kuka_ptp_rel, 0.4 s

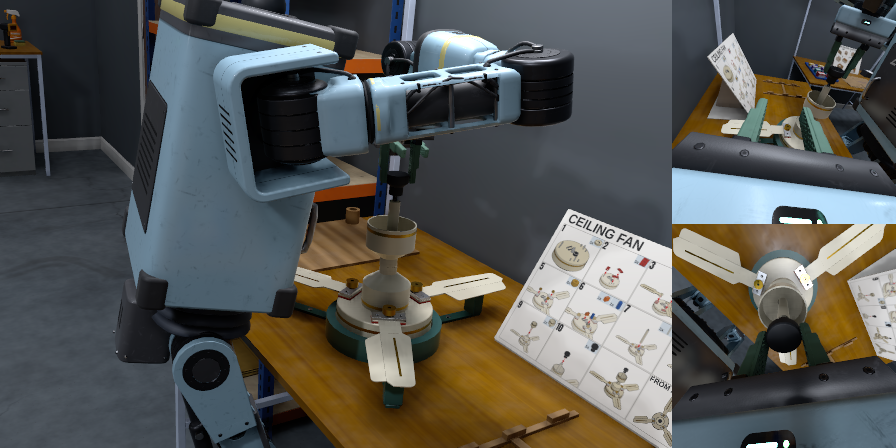R joints 110 15 -89 120 -80 89 -152, 289 -10 333, 1 -1 -100, 98 -22 1, 42. L joints 55 63 -53 99 150 -61 94, 426 202 323, -1 -99 -17, -100 1 1, 44. Torso joints 506. Base. Camera -259 -1112 668, 34 88 -34, 94 -34 6

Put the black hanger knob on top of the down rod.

R: PTP_REL {A1 -0.86, A2 0.13, A3 -0.83, A4 0.34, A5 -1.26, A6 -0.53, A7 0.12}
R: GRIP(36.7)
L: PTP_REL {A1 0.08, A2 -0.07, A3 -0.02, A4 -0.05, A5 -0.06, A6 0.00, A7 0.07}
